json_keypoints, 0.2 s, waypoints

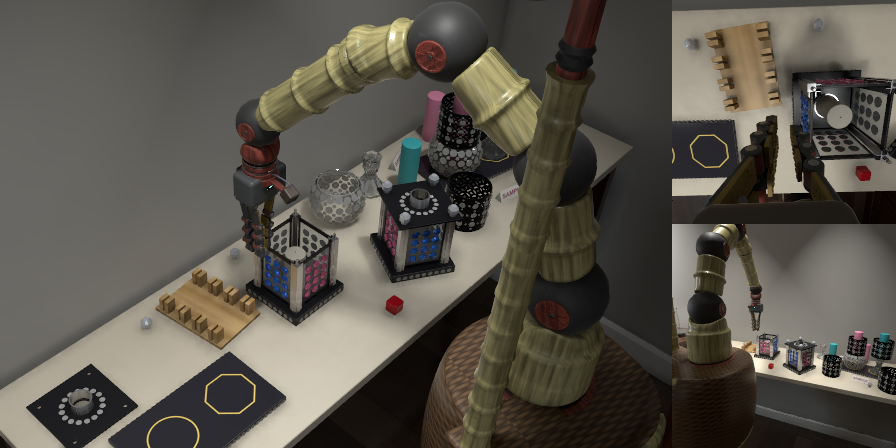R 550 263 957, 0 0 -100, 30 -95 0, 15. Base. Camera -546 820 2056, 63 -42 -65, -52 -85 5
{"arm": {"points": [550.1, 262.5, 1077.3, 544.8, 279.2, 957.3, 555.2, 245.9, 957.2]}, "base": [0.0, 0.0, 0.000]}

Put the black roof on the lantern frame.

{"arm": {"points": [540.5, 317.3, 1080.0, 529.2, 353.1, 960.1, 551.4, 281.7, 960.0]}, "base": [0.2, 0.0, 0.000]}
